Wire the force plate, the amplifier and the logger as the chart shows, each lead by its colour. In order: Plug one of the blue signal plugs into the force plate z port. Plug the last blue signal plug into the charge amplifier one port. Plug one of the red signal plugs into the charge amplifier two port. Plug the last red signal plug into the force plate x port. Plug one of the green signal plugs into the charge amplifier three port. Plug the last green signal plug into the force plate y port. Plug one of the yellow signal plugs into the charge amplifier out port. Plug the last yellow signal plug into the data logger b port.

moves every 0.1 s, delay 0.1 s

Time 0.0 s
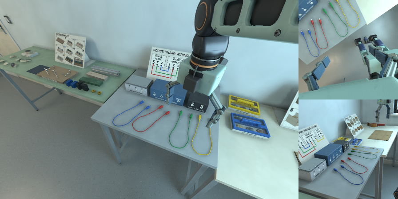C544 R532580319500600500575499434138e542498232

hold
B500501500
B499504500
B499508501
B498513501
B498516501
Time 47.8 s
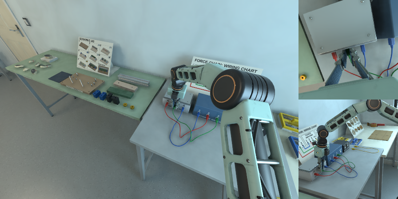C543 R541648394509598517591499459013e550543304

hold
hold
R500499499500500500516
hold
hold
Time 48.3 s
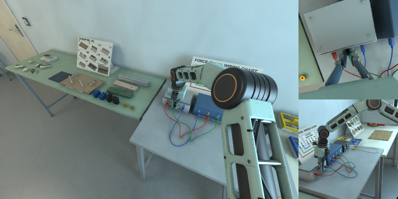C544 R541648394509598518591499459014e550541303

hold
hold
hold
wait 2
R499493496
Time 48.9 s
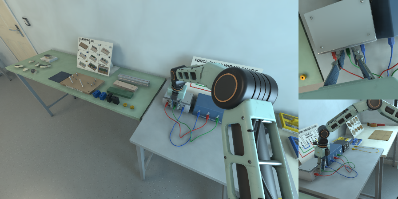C544 R541648394509598518591499459029e550541303

R501486491
R516485483
R533491476
R543495473e526480480
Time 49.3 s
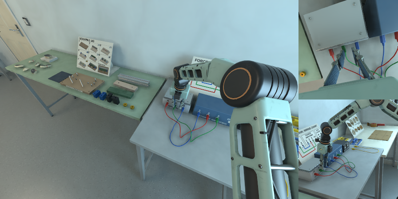C544 R546643388509598519591499459029e552535299

R545498474
R547500474499501500500
R545500474
R546500474
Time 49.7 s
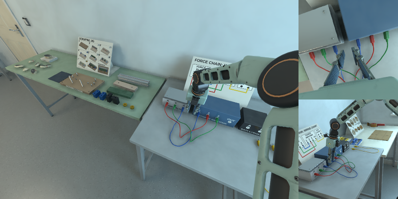C544 R566642377509598519591500458029e563527290

R546500474
R546500474
R546500474
R547500474
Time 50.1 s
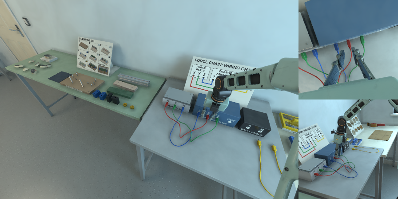C544 R586642365509598518591500458029e572523282

R547500474
R546500474500501500500
R546500474e522499481
R546500474e522501481
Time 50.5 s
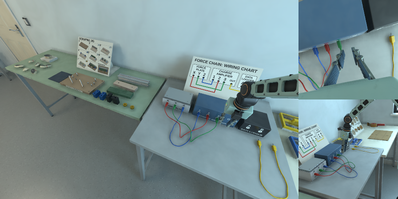C543 R607642354509598519591500458029e581521273

R546501474e521502482
R545500474e520503483
R546500474e519504483
R547500474500501499500e520505483
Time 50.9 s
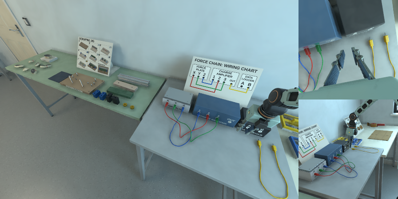C544 R627642342508598519591500458029e591522265

R545502475
R540510479
R532516486
R518517494
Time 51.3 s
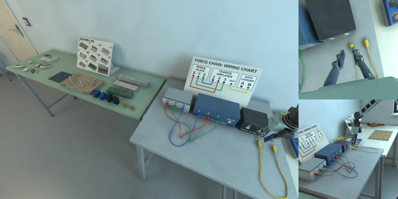C543 R646645333509598518590500457029e600525259

R507514500
R501508502
hold
hold
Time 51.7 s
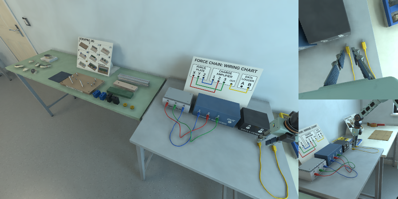C544 R649650332509598518590500457029e604529259

hold
R500509502500498500500
R500517503500497501500
R500516503500498501500
R500510501
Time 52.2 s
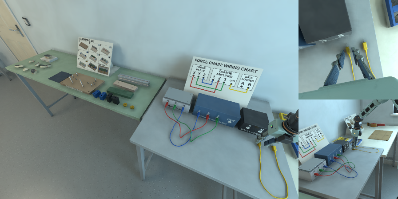C544 R649654333508598519591500459029e606532260

hold
R500501500
R500500500500500500471
hold
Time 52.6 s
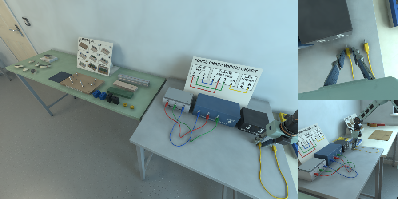C544 R649656333508598519592500460029e607533261

hold
hold
hold
hold
